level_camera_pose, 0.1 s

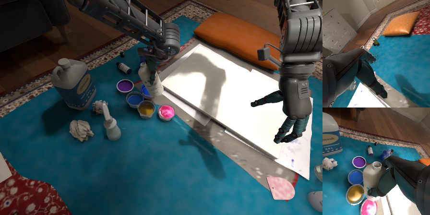R 4 480 469, -3 98 -22, -25 20 95, 61, tips 17 9 125, 22 86 126, 4 86 126, -12 76 121. L 343 354 207, 0 100 0, -28 0 96, 96, tips 15 12 123, 21 -106 124, 4 -106 125, -13 -107 122. Base. Camera 711, 9 83 54, 99 -11 0
R501620367497598478475520595061t500500500i500500500m500500500r500500500 L586588302500600500472500596096t500500500i500500500m500500500r500500500 B500500500

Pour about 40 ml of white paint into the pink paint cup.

R490617374492597479467517593047t502552482i499466493m500480496r500496500
